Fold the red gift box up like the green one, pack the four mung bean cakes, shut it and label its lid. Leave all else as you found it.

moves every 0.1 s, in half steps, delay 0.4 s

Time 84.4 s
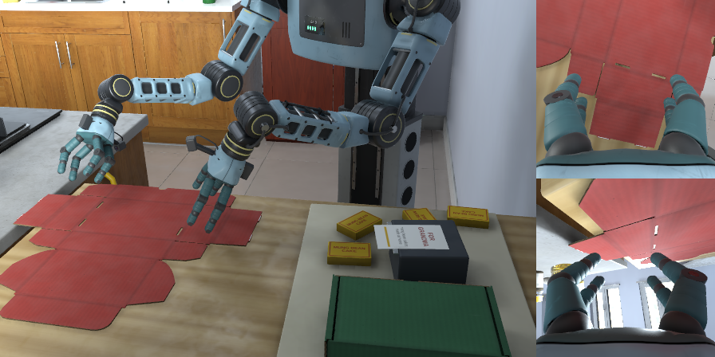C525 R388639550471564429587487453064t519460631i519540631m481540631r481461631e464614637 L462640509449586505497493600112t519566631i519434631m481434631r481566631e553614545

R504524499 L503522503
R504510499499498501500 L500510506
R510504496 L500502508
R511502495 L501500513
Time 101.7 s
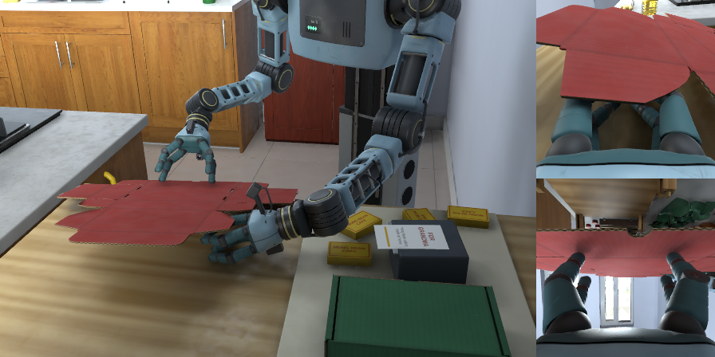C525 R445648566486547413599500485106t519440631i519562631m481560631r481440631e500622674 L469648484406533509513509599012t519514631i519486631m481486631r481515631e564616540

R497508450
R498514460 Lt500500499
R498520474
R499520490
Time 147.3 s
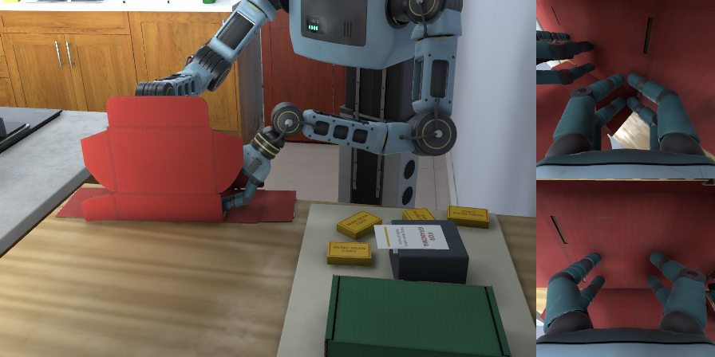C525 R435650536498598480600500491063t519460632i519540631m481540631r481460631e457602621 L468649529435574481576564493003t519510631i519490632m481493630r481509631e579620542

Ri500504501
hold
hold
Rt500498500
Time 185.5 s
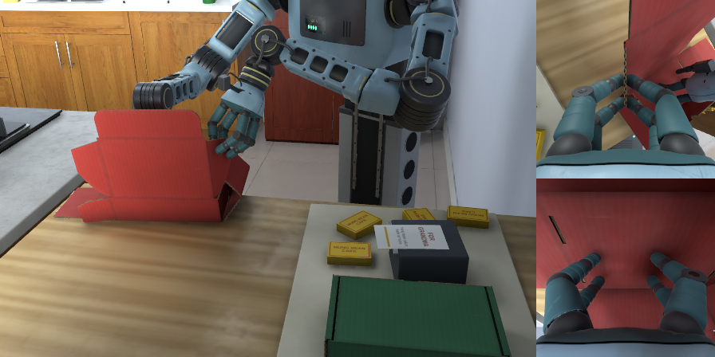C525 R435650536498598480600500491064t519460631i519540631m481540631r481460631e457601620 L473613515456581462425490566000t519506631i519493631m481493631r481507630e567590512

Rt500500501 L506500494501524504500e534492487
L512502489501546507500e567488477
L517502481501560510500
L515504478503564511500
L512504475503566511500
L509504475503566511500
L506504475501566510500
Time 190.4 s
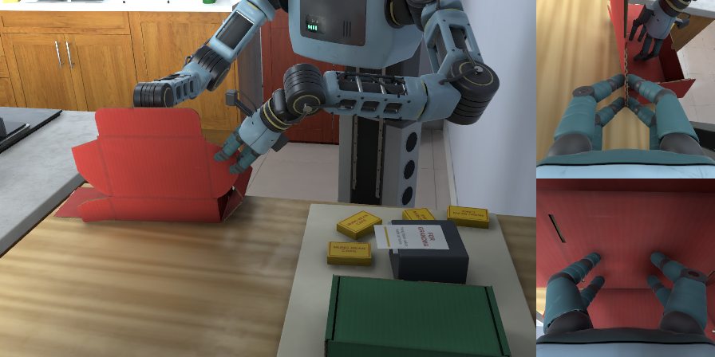C525 R435650536498598480600500491064t519460631i519541631m481540631r481460631e457601620 L476615506436570531528483595000t519506631i519493631m481494631r481507630e585585507

Ri500505501 L534464489499496499500t500511500i500490500m500490500r500511500
L546456484t500509500m500491500r500509500
L550476483489510505500t500506500i500494500r500505500
L548508484477528511500e542488501
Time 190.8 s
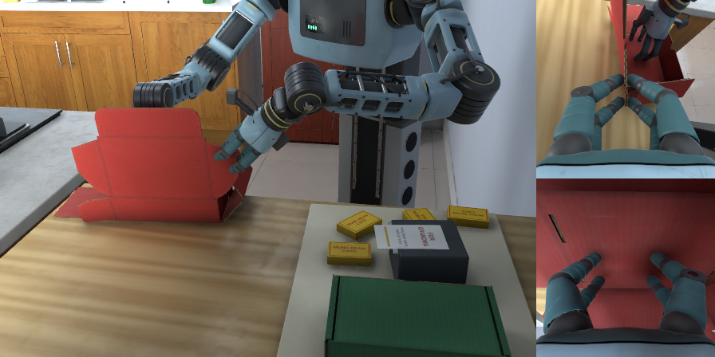C525 R435650536498598480600500491064t519460631i519541631m481540631r481460631e457601620 L477614505436570531528483595002t519509631i519490631m481491631r481510631e586585507

L544538485466542516500
Ri500505500 L543554487460550519500
L536562485457554519500
L529564484456556520500
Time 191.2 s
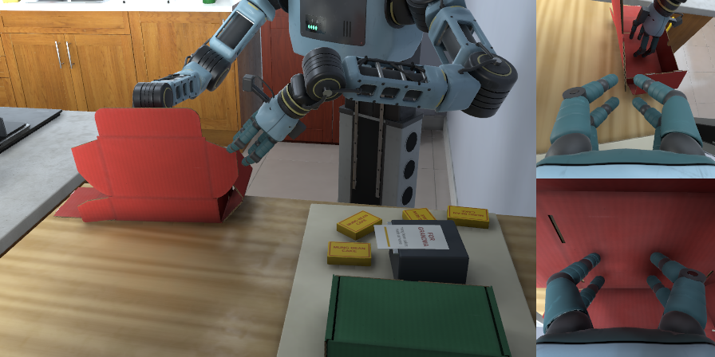C525 R435650536499598480600499491064t519460631i519540631m481540631r481460631e457601620 L485608502435570530530488595020t519518631i519482631m481483631r481518631e592582506

L515564481456556520500
Rt500502501 L499564476456556520500
L486562471456556520500
L478564468454554519500
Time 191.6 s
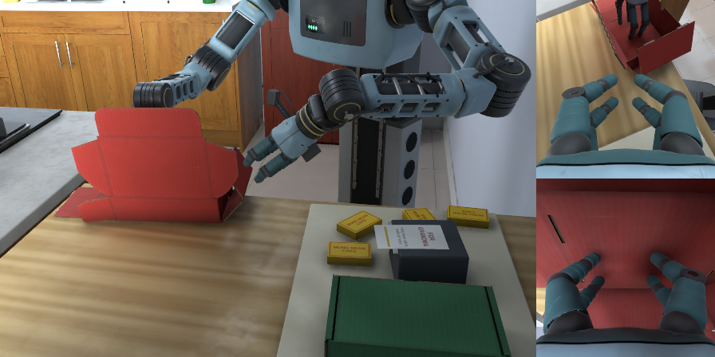C525 R435650536499598480600500491064t519460631i519540631m481540631r481460631e457601620 L492616500436570532554511584020t519518631i519482631m481482631r481518631e599582507

L472562468453554520500
L471562467453554520500
L471562467454556522500
L472560468456554520500
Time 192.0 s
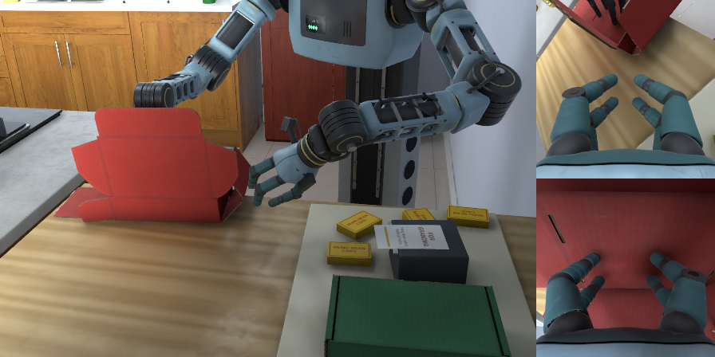C525 R435650536498598480600500491064t519460631i519540631m481540631r481460631e457601620 L493628495439571535575538554020t519518631i519482631m481482631r481518631e596587508

L479542478469538513500
L489520488
hold
L499500501497500500500
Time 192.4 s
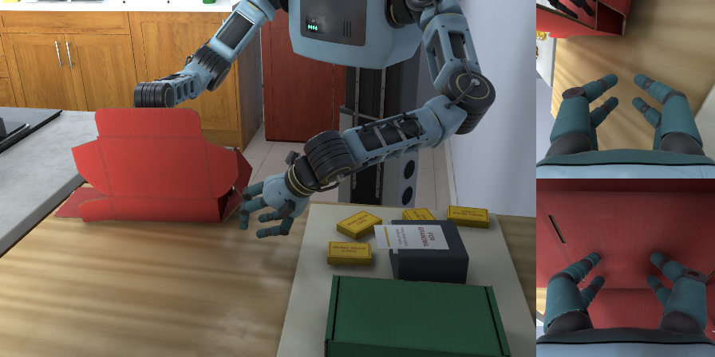C525 R435650536498598480600500490064t518460631i519540631m481540631r481460631e457601620 L488641488442573536580560508020t519518631i519482631m481482631r481518631e585591510

Rt500502500
L496500501t500496500i500503500m500504500r500497500
L472500508t500495499i500506498m500507498r500495499
L445500514t500497500i500503500m500503500r500498500
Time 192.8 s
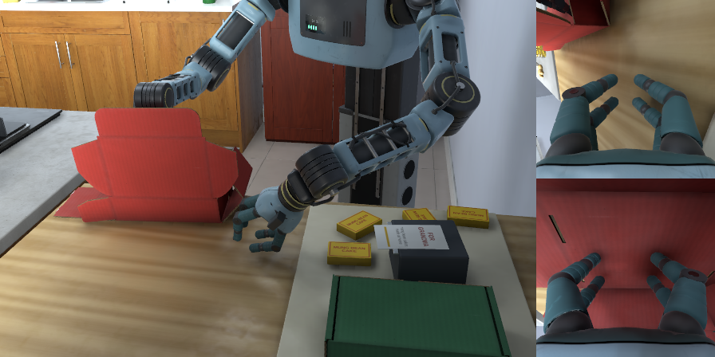C525 R435650536498598480600500490064t518460631i519540631m481540631r481460631e457601620 L486645486443574535577563492020t519518631i519482631m481482631r481518631e579592511

L422498519t500495498i500507498m500507498r500494498
L416498522500502500500t500500501i500500501m500499501r500500501
L419498522
L429498524t500502501
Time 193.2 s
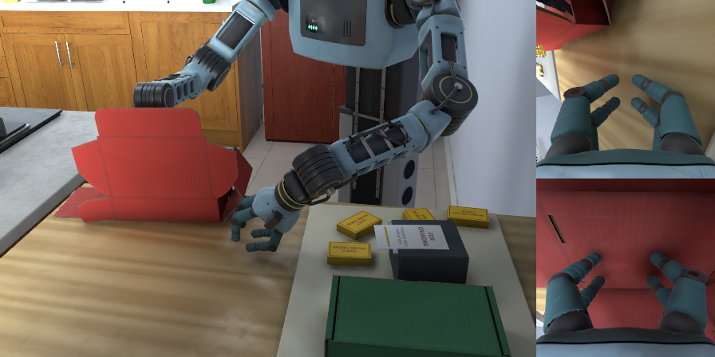C525 R435650536498598480600500490064t518460631i519540631m481540631r481460631e457601620 L483645487443574535577563491013t519515631i519485630m481486631r481515630e578592511

Rt501501500i500504501 L453498529
L479500533i500499500
L496500537e524506496
L505500537e528510495
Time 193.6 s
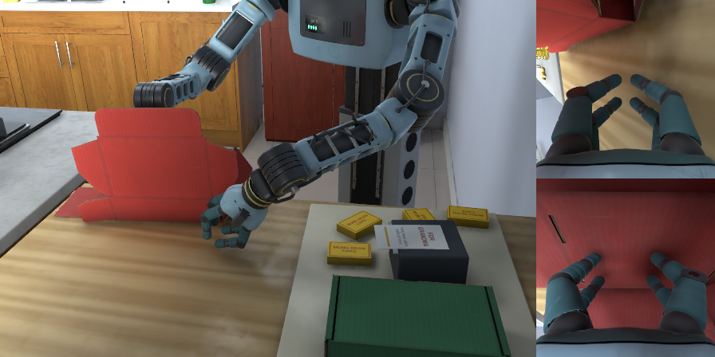C525 R435650536498598480600500490064t518460631i519541631m481540631r481460631e457601620 L469645490443574536577563491011t519514631i519487631m481487631r481514631e564591513

L506500538e527510496
L506500538
L503498538
Ri500504501 L505500537
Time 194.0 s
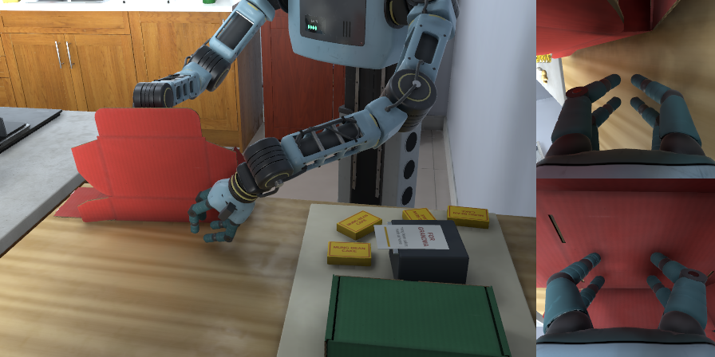C525 R435650536498598480600500491064t519460631i519540631m481540631r481460631e457601620 L464645496443574535577563491013t519514631i519486631m481486631r481515631e561591515

L505498537
L505500537
L504500530
Rt500502501 L502500523
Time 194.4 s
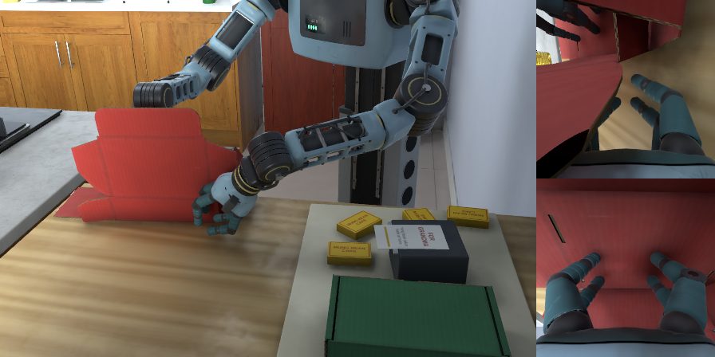C525 R435650536498598480600500491064t519460631i519540631m481540631r481460631e457601620 L465645502443574535577563491013t519514631i519486631m481486631r481515631e566593514

L500500514
hold
hold
hold
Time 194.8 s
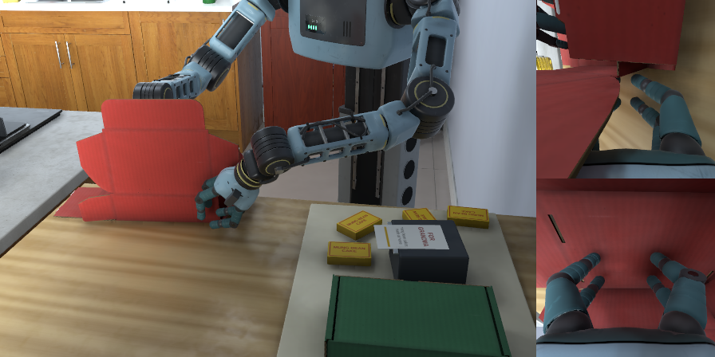C525 R435650536499598480600500491064t519460631i519540631m481540631r481460631e457601620 L466645508443574535577563491013t519514631i519486631m481486631r481515631e569595514

Rt500502500
hold
L501500499
L503500494
L507500487
L510498482
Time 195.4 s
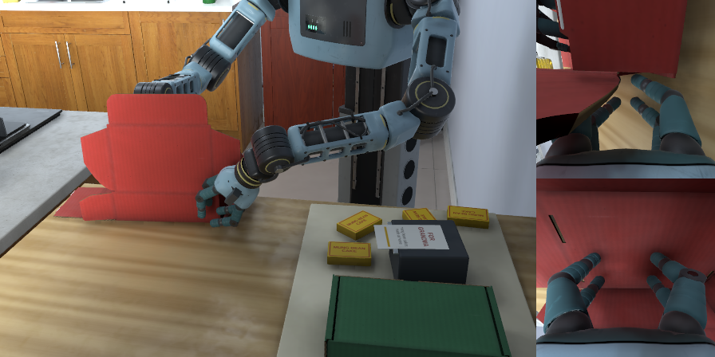C525 R435650536498598480600500491064t519460631i519540631m481540631r481460631e457601620 L466645509443574536577563491013t519514631i519486631m481486631r481515631e570595514

Ri500503500 L509498483
hold
hold
hold
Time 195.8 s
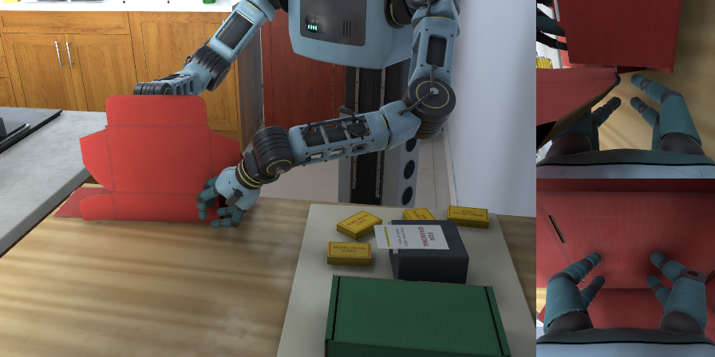C525 R435650536498598480600500491064t518460631i519540631m481540631r481460631e457601620 L467645508443574536577563491013t519514631i519486631m481486631r481515631e570595514

L536500494
L574500487
L599502494496498501500
L604502508493494501500
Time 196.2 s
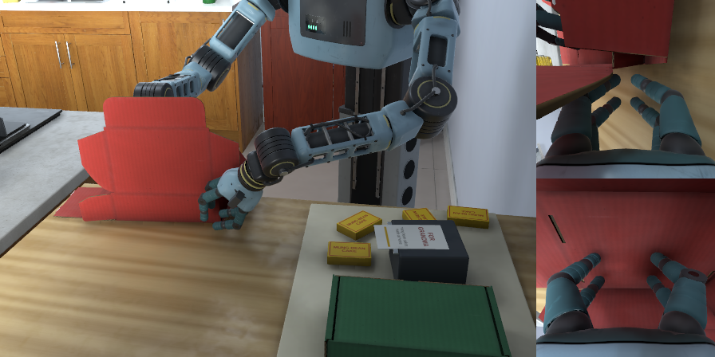C525 R435650536498598480600500490064t518460631i519540631m481540631r481460631e457601620 L468644506443574536577563491013t519514631i519486631m481486631r481515631e570594514

L607502533487490501500
Ri500503501 L602502557482486501500e629466501
L586500584480484502500
L564500605480482502500
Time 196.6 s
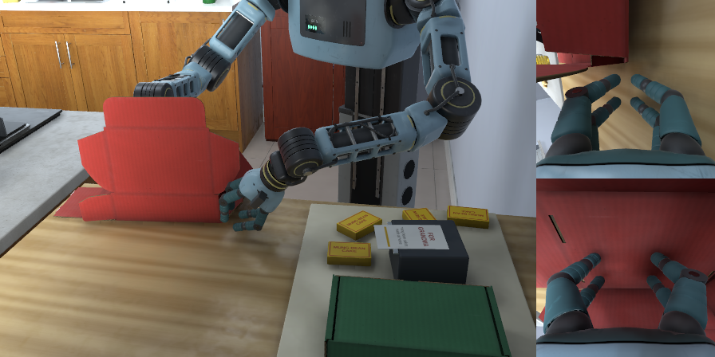C525 R435650536498598480600500490064t518460631i519540631m481540631r481460631e458601620 L480645505442575534577564491013t519514631i519486631m481486631r481515631e581595512

L541500621480482502500
L524500629480482502500
L515498632479482504500
L508496630479482504500
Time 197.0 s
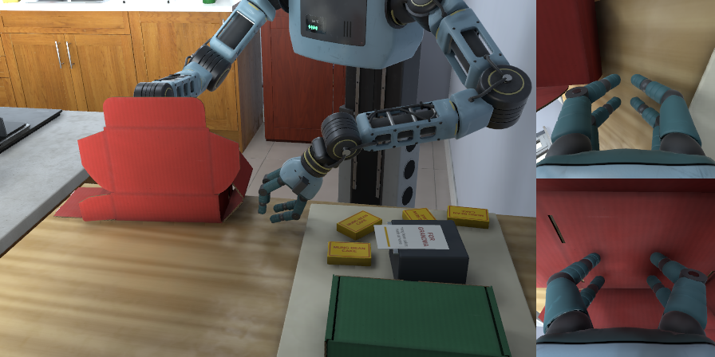C525 R435650536498598480600500490064t518460631i519540631m481540631r481460631e458601620 L496645512440577521577563490013t519514631i519486631m481486631r481515631e603590512

L494496622479482504500
Rt501502500 L473496611479480504500
L444496598476480504500
L419496586476480504500
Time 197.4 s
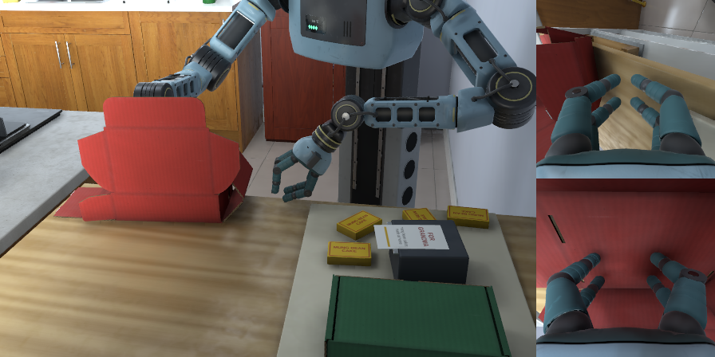C525 R435650536498598480600500491064t518460631i519540631m481540631r481460631e457601620 L503646537437578502577563491013t519514631i519486631m481486631r481515631e610592517

L405496571480482502500
L398496556484486501500
L399498533490492501500
L405498513
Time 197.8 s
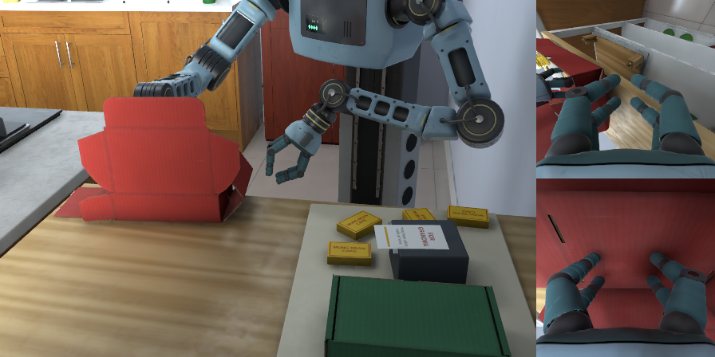C525 R435650536498598480600500491064t519460631i519540631m481540631r481460631e457601620 L497645556437576484577563491013t519514631i519486631m481486631r481515631e602609529

L432500490
L461500476
Rt500502501 L484500471
Ri500502501 L495500477
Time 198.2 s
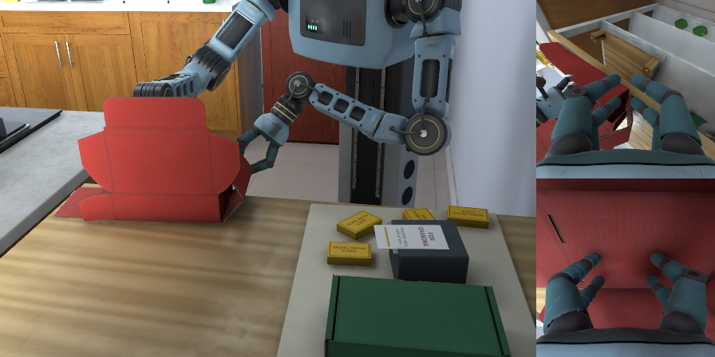C525 R435650536498598480600500491064t519460631i519540631m481540631r481460631e458601620 L479645565438573472577563492013t519514631i519486631m481486631r481515631e580620543

hold
L500502494
hold
hold
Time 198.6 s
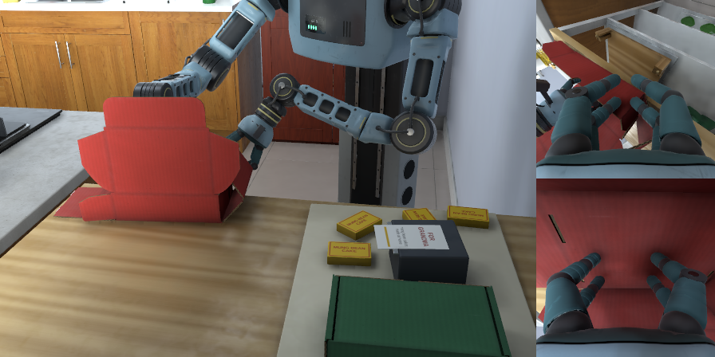C525 R435650536498598480600500491064t519460631i519540631m481540631r481460631e457601620 L472645562438573472577563492013t519514631i519486631m481486631r481515631e573620544

hold
Rt500502500
hold
hold
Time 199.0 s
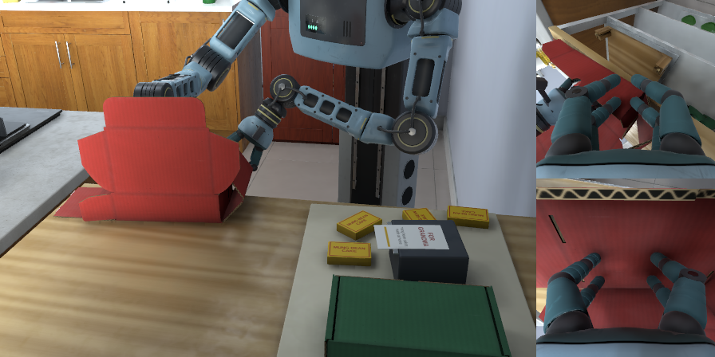C525 R435650536498598480600500491064t519460631i519540631m481540631r481460631e458601620 L472645561437573472577563492013t519514631i519486631m481485631r481515631e573619543

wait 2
Ri500502500 L501500501
L506500506m500500499
L511500514
Rt501501500 L515500519
Ri500501501 L512500516m500500501
Lm500500501
hold
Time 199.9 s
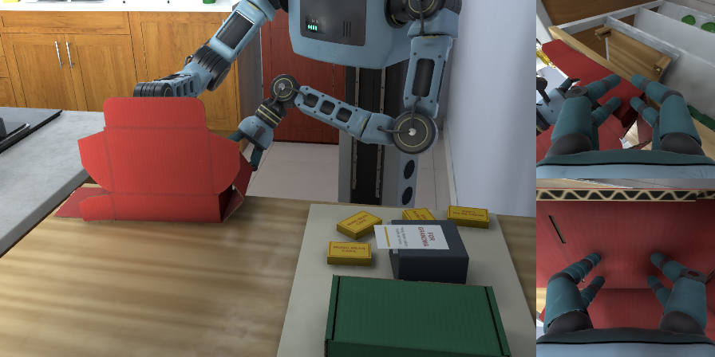C525 R435650536498598480600500490064t518460631i519541631m481540631r481460631e458601620 L472645561437573472577563492013t519514631i519486631m481485631r481515631e574619543

hold
L529500513508476506500t500506500i500494500m500494500r500505500e515508519
L559500524514450512500t500517500i500483500m500483500r500517500
L579498524519432515500
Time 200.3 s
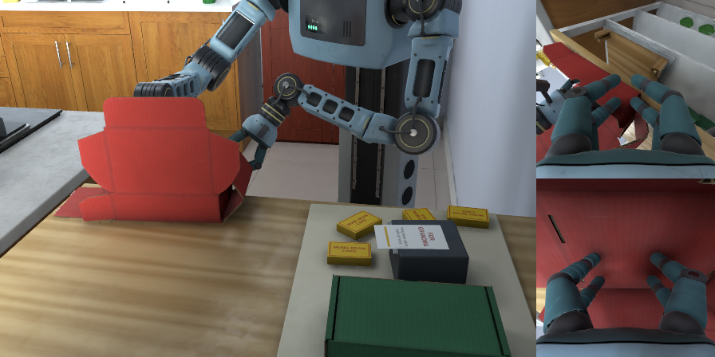C525 R435650536498598480600500491064t519460631i519540631m481540631r481460631e458601620 L474645563437573472577563492013t519514631i519486631m481485631r481515631e575620544

L580496512521428516500
L575492483522426517500
L572488459522426517500
Rt500502501 L568486444521426516500e538504528
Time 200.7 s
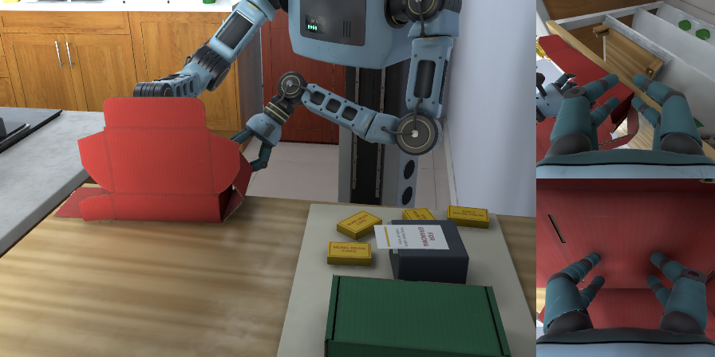C525 R435650536498598480600500491064t519460631i519540631m481540631r481460631e458601620 L479645565439572467576565504024t519520631i519481631m481480632r481519631e577621547

L565486438521426516500
L558486436519426517500
L545488435521426516500
L514490431519426515500
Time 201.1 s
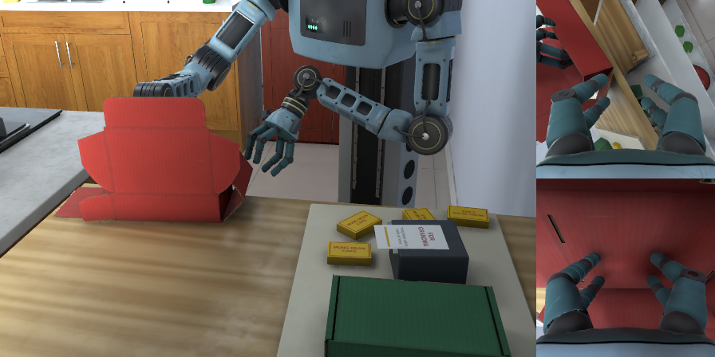C525 R435650536498598480600500491064t519460631i519540631m481540631r481460631e458601620 L492643563449572453558569544046t519531631i519469631m481469631r481531631e586624557

L483494430519428515500
L460502444514444512500e427502522
Rt500503500 L451508461510464507500
L450512476
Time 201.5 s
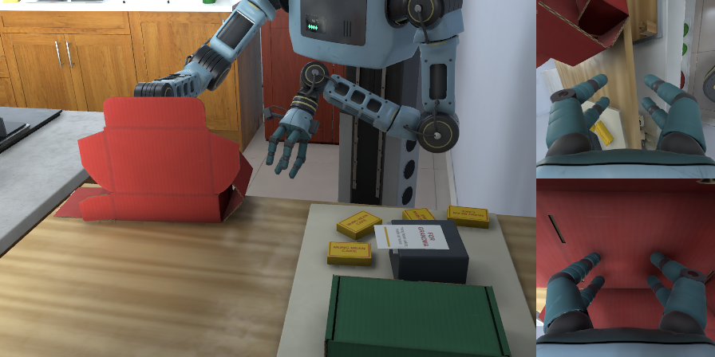C525 R435650536498598480600500491064t519460631i519540631m481540631r481460631e458601620 L503641552465575443524565572047t519531631i519469631m481469631r481532631e591625562

L449512485501494501500
L452504490
L456496492
L462486492501500501500
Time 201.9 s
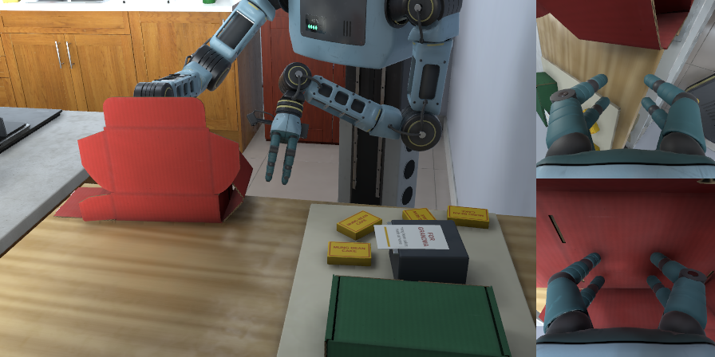C525 R435650536498598480600500491064t519460631i519540631m481540631r481460631e458601620 L499641542481579441492558581047t519531631i519469631m481468631r481532631e580625567

L463480491501498501500
L465478489
L463480488501502499500
L469484488497514491500
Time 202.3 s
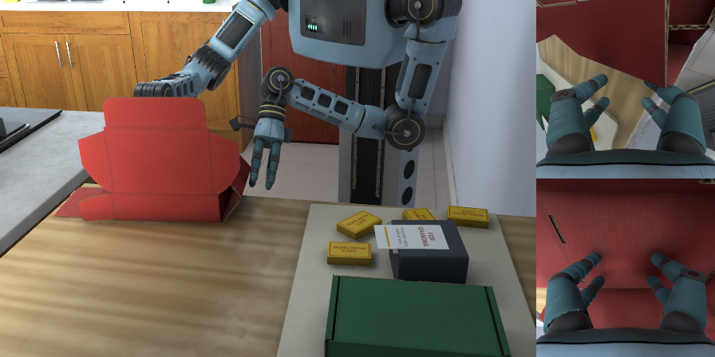C525 R435650536498598480600500490064t518460631i519540631m481540631r481460631e458601620 L490642539482579441490558581047t519531631i519469631m481468631r481532631e572624567

Rt501502500 L476486490493530484500
L480486491491542479500
L485488490491548473500
Ri500501500 L483490491491550470500
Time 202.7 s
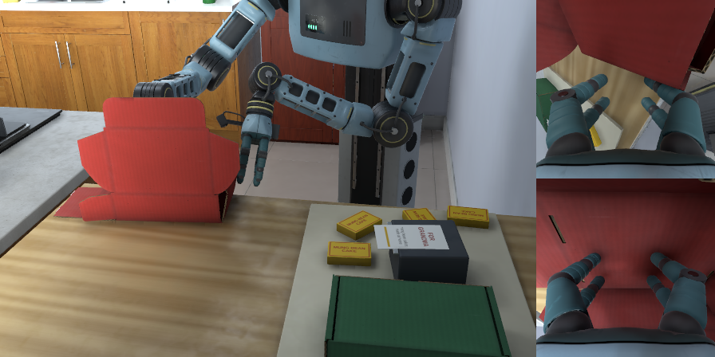C525 R435650536498598480600500490064t518460631i519540631m481540631r481460631e458601620 L484639538483579442489557581047t519532631i519469631m481468631r481532631e564622567

L483492491492550469500e484488457
Rt500502500 L482494493495548466500
Ri500500501 L480496494497546465500t500499499
Ri500500501 L479498495497546462500
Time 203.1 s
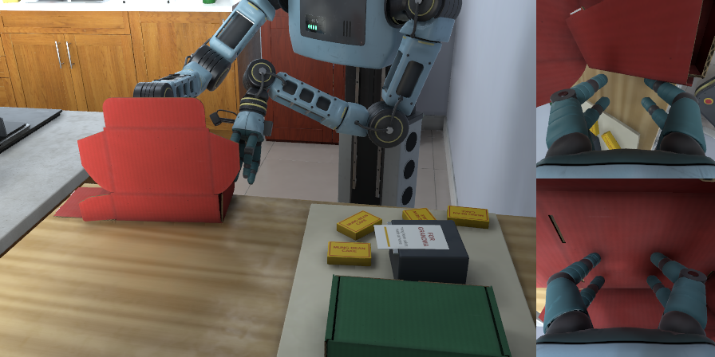C525 R435650536498598480600500491064t519460631i519540631m481540631r481460631e458601620 L479636536480579442515561578047t518532631i519469631m481468631r481532631e561621562

L479500498497546462500
L479500498497546462500
L480502500497546462500
L480502500497546462500t500500501
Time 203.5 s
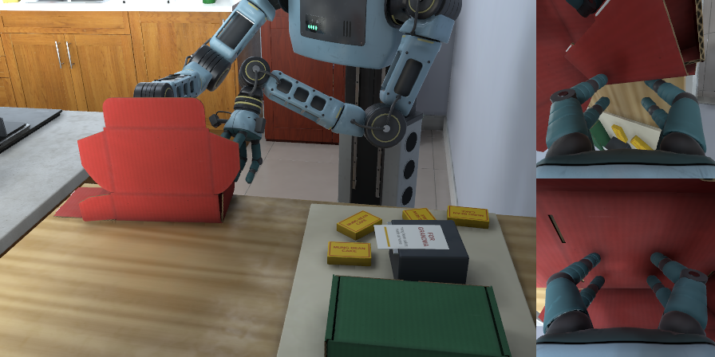C525 R435650536498598480600500491064t519460631i519540631m481540631r481460631e458601620 L477635534479581445545558568047t518532631i519469631m481468631r481532631e558619555

L482504501497548462500
L483506500497548462500
L484506501495546463500
L484508501495546463500
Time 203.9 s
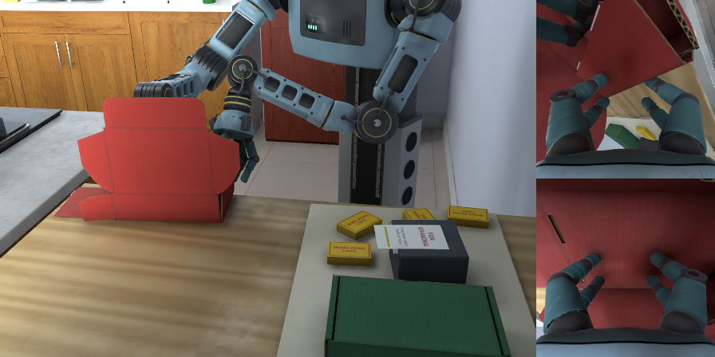C525 R435650536498598480600500491064t519460631i519540631m481540631r481460631e458601620 L473635534484584448578543546047t518531630i519468631m481468631r481532631e552615551

L486506503497544465500
L491506503498530474500
L496502501
Rt501502501 L499500501500504497500
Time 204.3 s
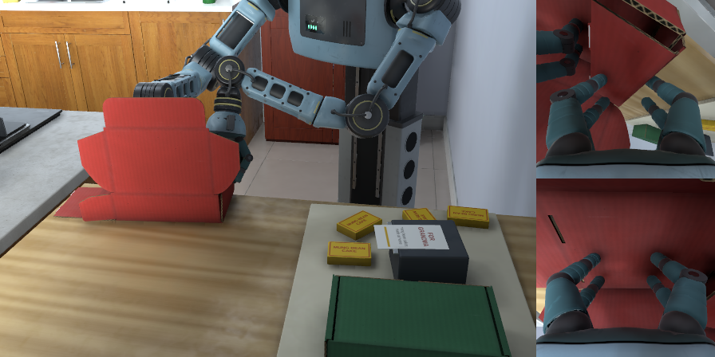C525 R435650536498598480600500491064t518460631i519540631m481540631r481460631e458601620 L469636534490586450596523519047t518531631i519468631m481468631r481532631e547610547

L500500500
Li500501501
Ri500500501
Rt500494501i500508501m500508500r500492500 L501502499500502500500i500505501m500505500r500495500
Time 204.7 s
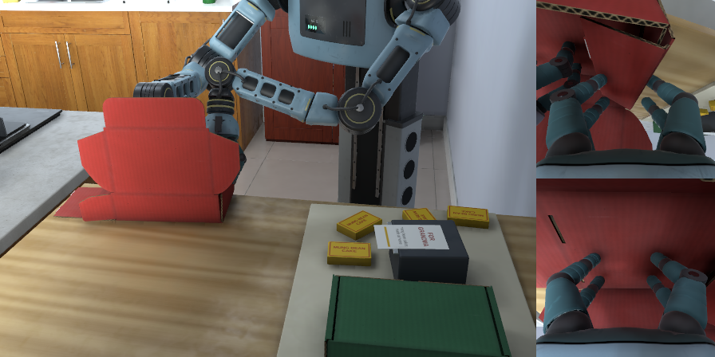C525 R435650536498598480600500491064t518460631i519540631m481540631r481460631e458601620 L468637534494586450600506499047t518532631i519468631m481468631r481532631e543607546

Rt500480500i500522500m500520500r500480500 L501508499497506494500i500506500
Rt500475500i500528499m500522500r500478500 L503514500493512490500m500506500r500495500
Rt501474497i500533495 L503518500492514489500i500507499m500506500r500494500
Rt500489498i500532493m500509499 L504520499490512490500i500501500m500506500r500499500
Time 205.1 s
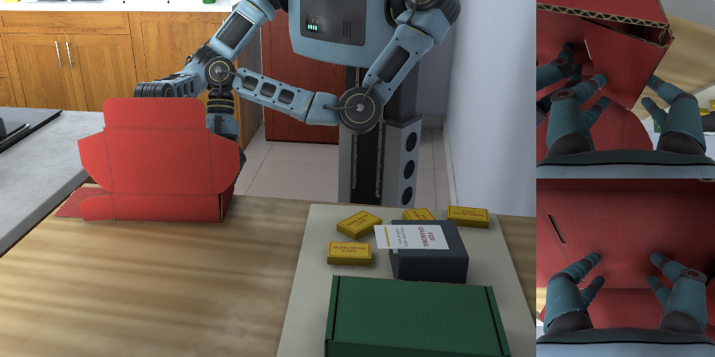C525 R435650536498598480600500491064t519460631i519540631m481540631r481460631e458601620 L468637534494586450600506499047t518532631i519468631m481468631r481532631e543607546

Rt500499499 L507520496489508494500i500501500m500506500
R501506501 L507520496487504498500m500506500
R500494500t500506502i500491504m500496501r500505501 L507522496486502500500m500506500
R504480502t500510504i500480508m500489503r500511503 L509520497487500501500m500506500
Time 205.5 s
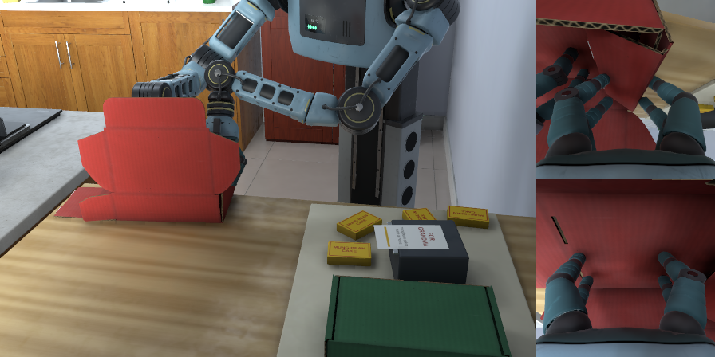C525 R434650537499598480600499491104t519437631i519557633m481560632r481440632e457601620 L468639534495585448600502493044t518532631i519472632m481474632r481528631e544607546

R516466499t500503501i500487504m500501500r500499500 L510516499487500501500m500506500
R527460499r500496499 L511512500487500501500m500506500
R524466496500500497500 L511510500490500501500m500506500
R513468493500500492500m500503499 L510508499492500500500m500506500
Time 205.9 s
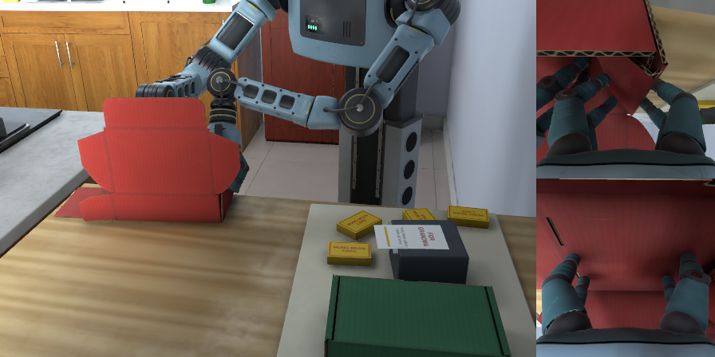C525 R435651537497598480600501490112t519434630i519576627m481562631r481438631e458602621 L469642533495581441599499489043t518531631i519472632m481481631r481527631e545608546

R500442480501502477500t500499500 L507506499494500500500t500498499i500503499m500502499r500498499
R501420469501502463500 L504504499496500501500t500489497i500517495m500515493r500483495
R519426465497502456500 L503502497496500501500t500480495i500530489m500526485r500470489
R543452470495500457500 L504502499t500477493i500535484m500531479r500464484
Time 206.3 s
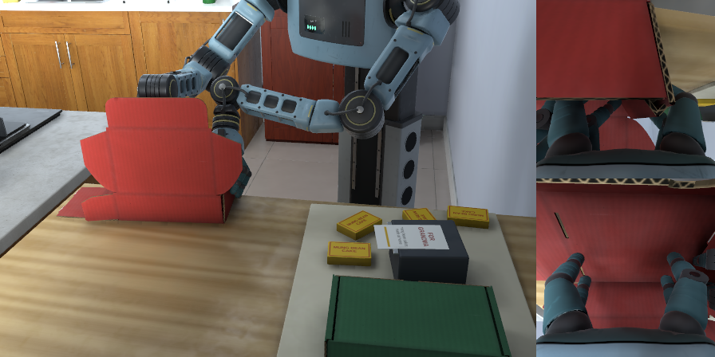C525 R438645536498598480600500490109t519438631i519563631m481562632r481438632e457602621 L470645533494576436599498489043t518531631i519472632m481487632r481527631e546609546

R565486482498498463500 L504500499497500500500t500485495i500524488m500526482r500470486
R575510492504496469500 L504500502t500487495i500516492m500530479r500472485
R568526502509496475500 L503500503499500501500i500514493r500472486
R551534507512494478500 L501500501
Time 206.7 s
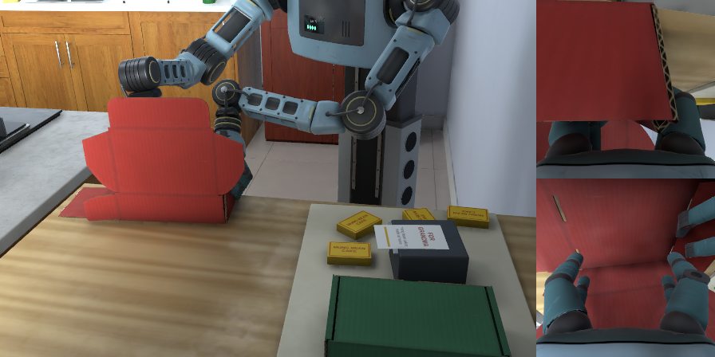C525 R439634532516597480598481489110t519437631i519563631m481563631r481437631e456594614 L470646533494574433599498490021t518522629i519485628m481494629r481521630e547609546

R532532508510494482500 Li500515492m500530479
R520524506507496487500 Li500515491
R510514504504498493500
R504504504
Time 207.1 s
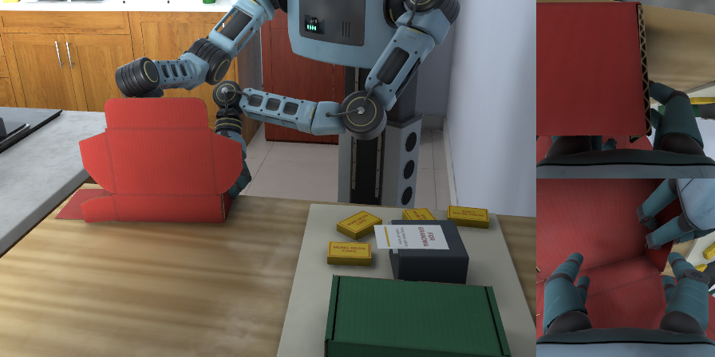C525 R451634529536591481592462490110t519437631i519563631m481563631r481437631e460594610 L471646532494573432599498490004t518515627i519495625m481497629r481515629e547609546

R503500503
hold
hold
hold
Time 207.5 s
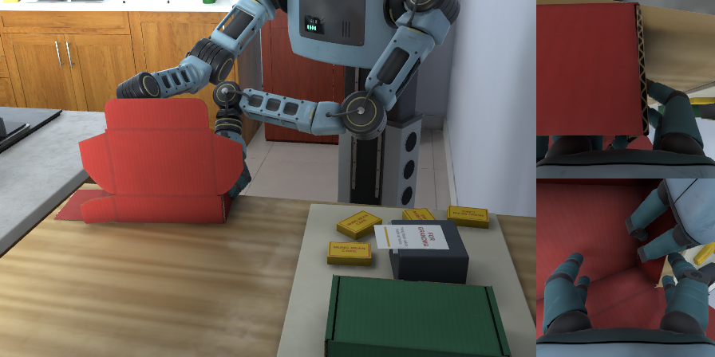C525 R455639530545588487588454491110t519437631i519563631m481563631r481437631e461593608 L471646532494573432599498490004t518515628i519495625m481497629r481515629e547609546

Lm500531477
L504500502
L504498502
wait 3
R506502500500498500500 Lt500493498i500510495m500524484r500477489
R507506499501496501500 L503500500t500496499i500506497m500520487r500481492
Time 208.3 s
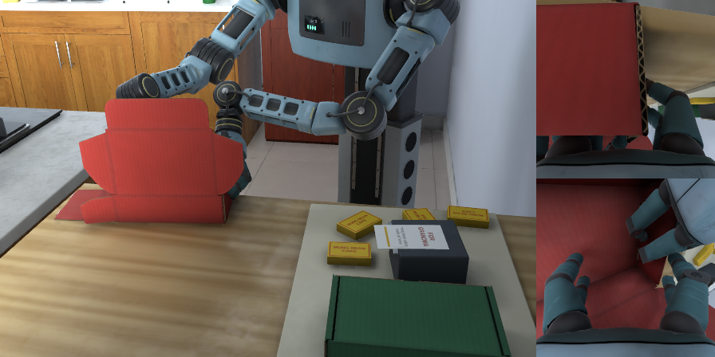C525 R455639530545588487588453491110t519437631i519563631m481563631r481437631e461593608 L471646533494573432599498489004t518515628i519495625m481497629r481516629e547610546

R509510497500496503500 L503502500t500498500i500503499m500517490r500484494
R506514497501496504500 L503504500t500499500i500501500m500515492r500487495
R503520500500498506500 Lt500500501i500499501m500514493r500488496
R499522501500500508500 Li500498501m500513494r500489497
R497526503500500508500 Lt500501501m500512494r500490497
